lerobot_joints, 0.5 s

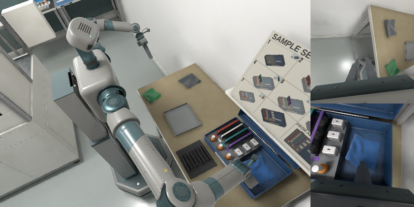R joints 86 85 -118 95 80 -33 12, 533 -635 27, 42 2 -91, 6 -100 0, 0. L joints 65 89 -82 109 107 -58 14, 461 469 117, 14 -42 -90, 0 -90 43, 23. Torso joints 748. Base. Camera 135 -803 1078, 12 63 -77, 90 -40 -18
{"right_j1.pos": 85.7, "right_j2.pos": 84.7, "right_j3.pos": -118.1, "right_j4.pos": 94.8, "right_j5.pos": 80.3, "right_j6.pos": -33.0, "right_j7.pos": 12.1, "right_grip.pos": 0, "left_j1.pos": 64.5, "left_j2.pos": 88.6, "left_j3.pos": -82.3, "left_j4.pos": 109.3, "left_j5.pos": 107.0, "left_j6.pos": -57.8, "left_j7.pos": 13.7, "left_grip.pos": 18, "t1.pos": 748.4, "forward.pos": 0.0, "left.pos": 0.0, "turn_left.pos": 0.0}

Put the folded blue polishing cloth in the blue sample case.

{"right_j1.pos": 85.5, "right_j2.pos": 84.4, "right_j3.pos": -118.0, "right_j4.pos": 93.5, "right_j5.pos": 81.6, "right_j6.pos": -32.6, "right_j7.pos": 10.6, "right_grip.pos": 0, "left_j1.pos": 64.5, "left_j2.pos": 88.6, "left_j3.pos": -82.3, "left_j4.pos": 109.3, "left_j5.pos": 107.0, "left_j6.pos": -57.9, "left_j7.pos": 13.8, "left_grip.pos": 18, "t1.pos": 748.4, "forward.pos": 0.0, "left.pos": 0.0, "turn_left.pos": 0.0}
